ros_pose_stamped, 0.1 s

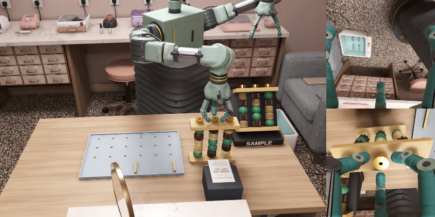R 585 -279 209, 0 0 -100, -95 -32 0, 40, tips 0 -28 146, 24 14 146, -24 14 147. L 351 286 339, 0 0 -100, 0 -100 0, 142, tips 0 82 147, 71 -41 147, -71 -41 147. Base. Camera 1208 -1007 859, -66 52 -54, 62 78 -2
right_pose: {position: {x: 0.5846, y: -0.2793, z: 0.2090}, orientation: {x: -0.813, y: 0.583, z: -0.002, w: 0.000}}
right_gripper: {position: 0.0399}
right_thumb: {thumb_x: 0.0000, thumb_y: -0.0282, thumb_z: 0.1461}
right_index: {index_x: 0.0241, index_y: 0.0142, index_z: 0.1462}
right_middle: {middle_x: -0.0240, middle_y: 0.0138, middle_z: 0.1466}
left_pose: {position: {x: 0.3508, y: 0.2860, z: 0.3394}, orientation: {x: 1.000, y: 0.000, z: -0.001, w: 0.001}}
left_gripper: {position: 0.1421}
left_thumb: {thumb_x: 0.0000, thumb_y: 0.0820, thumb_z: 0.1466}
left_index: {index_x: 0.0711, index_y: -0.0410, index_z: 0.1465}
left_middle: {middle_x: -0.0711, middle_y: -0.0410, middle_z: 0.1465}
base: {forward: 0.0000, left: 0.0000, turn_left: 0.000}

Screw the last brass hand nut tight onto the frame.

right_pose: {position: {x: 0.5846, y: -0.2794, z: 0.2087}, orientation: {x: -0.942, y: 0.336, z: -0.001, w: 0.000}}
right_gripper: {position: 0.0402}
right_thumb: {thumb_x: 0.0000, thumb_y: -0.0277, thumb_z: 0.1461}
right_index: {index_x: 0.0239, index_y: 0.0135, index_z: 0.1464}
right_middle: {middle_x: -0.0240, middle_y: 0.0136, middle_z: 0.1462}
left_pose: {position: {x: 0.3509, y: 0.2862, z: 0.3393}, orientation: {x: 1.000, y: 0.000, z: -0.001, w: 0.000}}
